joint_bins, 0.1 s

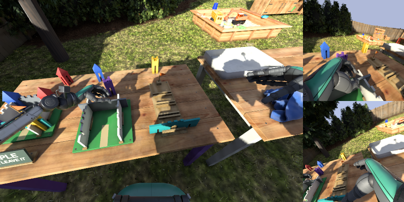R joints -36 57 56 123 110 -55 28, 416 -337 300, 14 81 -57, 98 -18 -1, 96, tips 15 -12 123, 21 106 124, 4 106 125, -13 107 122, -28 104 102. L joints 16 60 -23 101 97 -27 13, 537 227 113, 12 -75 -66, -99 -5 -12, 15, tips 17 -34 123, 22 -66 124, 3 -63 123, -13 -70 122, -28 -72 110. Torso joints 224. Base. Head 0 41. Camera 147 0 549, 64 0 -77, 0 -100 0

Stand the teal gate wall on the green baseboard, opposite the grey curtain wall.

128 128 128 128 128 128 128 255 128 128 128 128 128 128 128 128 128 128 128 128 128 128 128 132 133 124 138 114 130 149 63 128 129 128 128 128 128 128 128 128 128 128 128 128 128 128 128 128 128 128 128 128
